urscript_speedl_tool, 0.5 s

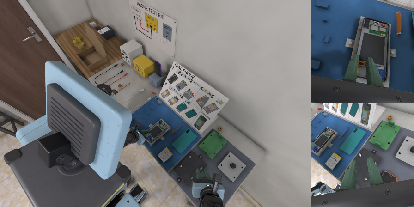R 171 736 90, 6 71 70, 100 0 -9, 22. L -98 907 348, 52 72 45, 66 0 -75, 17. Base. Camera 945, -5 85 53, 100 5 0

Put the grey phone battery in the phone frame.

speedl(in_tool([0.000, 0.000, 0.000, 0.00, 0.00, 0.00]), a=5) # right
rq_move(203) # right
speedl(in_tool([0.004, -0.001, -0.004, 0.00, 0.00, 0.00]), a=5) # left
rq_move(180) # left
set_base([0.000, 0.000, 0.000])
